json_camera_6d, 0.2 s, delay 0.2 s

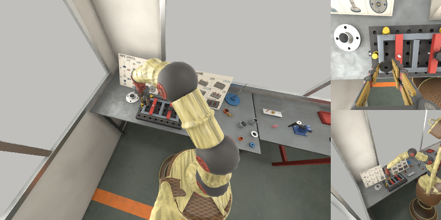R -161 -64 889, 0 49 87, 97 21 -12, 39. Base. Camera 890, 0 -49 -87
{"arm": {"position": [-0.161, -0.064, 0.889], "rotation": [0.239, -0.844, 0.480, 0.971, 0.210, -0.115], "gripper": 0.039}, "base": [0.000, 0.000, 0.000]}

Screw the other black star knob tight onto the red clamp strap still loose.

{"arm": {"position": [-0.105, -0.065, 0.900], "rotation": [-0.168, -0.858, 0.486, 0.986, -0.146, 0.083], "gripper": 0.028}, "base": [0.000, 0.000, 0.000]}
